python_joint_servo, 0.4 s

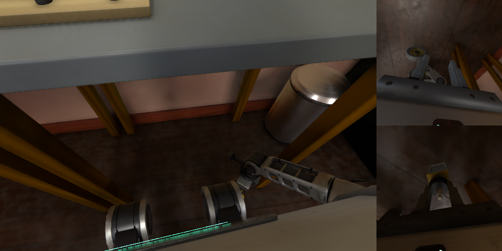R joints 3 37 -48 79 36 -56 -13, 264 -265 144, -4 4 -100, 70 -71 -5, 35. L joints 85 140 -82 116 105 -96 -113, 90 526 603, 0 -17 -98, 100 0 0, 45. Torso joints 19. Base. Head -11 56. Camera 110 -14 880, 55 -11 -83, -20 -98 0
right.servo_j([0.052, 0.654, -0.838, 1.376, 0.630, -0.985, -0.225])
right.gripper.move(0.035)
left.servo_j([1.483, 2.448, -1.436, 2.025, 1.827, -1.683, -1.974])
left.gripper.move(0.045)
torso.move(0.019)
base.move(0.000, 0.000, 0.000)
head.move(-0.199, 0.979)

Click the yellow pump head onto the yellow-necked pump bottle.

right.servo_j([-0.093, 0.742, -0.789, 1.467, 0.559, -0.908, -0.077])
right.gripper.move(0.029)
